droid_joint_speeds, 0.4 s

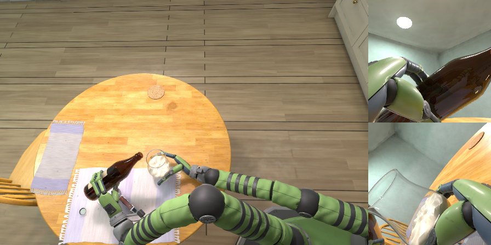R joints -70 102 -3 27 -8 -19 93, 336 735 84, -34 94 -3, 94 34 0, 101, tips 14 -16 144, 24 103 143, 6 98 144. L joints 60 25 -41 99 133 88 -113, 267 913 179, 86 31 -40, -18 -55 -82, 78, tips 16 7 145, 23 -86 144, 6 -86 144. Torso joints 275. Camera -8 554 1152, 48 6 -87, 3 -100 -5

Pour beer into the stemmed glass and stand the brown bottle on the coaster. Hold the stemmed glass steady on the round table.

[0.00, 0.00, 0.00, 0.00, 0.00, 0.00, 0.00, 0.36, 0.000, 0.000, 0.000, 0.001, 0.001, 0.001, -0.002, 0.003, 0.001, -0.05, -0.04, -0.05, 0.14, -0.01, 0.13, -0.39, 0.47, -0.003, 0.001, 0.000, 0.000, 0.000, 0.000, 0.000, 0.000, 0.000, 0.000]
